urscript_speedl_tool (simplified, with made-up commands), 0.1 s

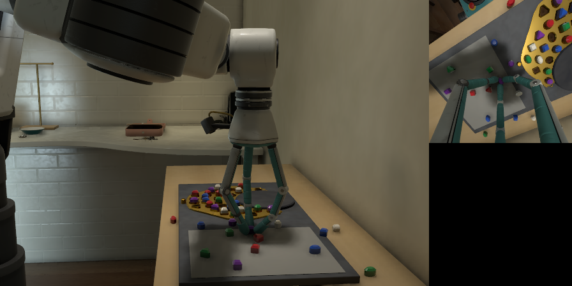R 64 275 735, 0 100 0, 81 0 58, 10, tips 0 -12 200, 10 6 200, -9 5 199. Base. Camera 301, 0 17 98, 100 0 0

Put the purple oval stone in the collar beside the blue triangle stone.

speedl(in_tool([-0.005, 0.006, -0.053, 0.00, 0.00, 0.00]), a=5)
rq_move(255)
set_thumb([0.000, 0.000, 0.000])
set_index([0.000, 0.000, 0.000])
set_middle([0.000, 0.000, 0.000])
set_base([0.000, 0.000, 0.00])
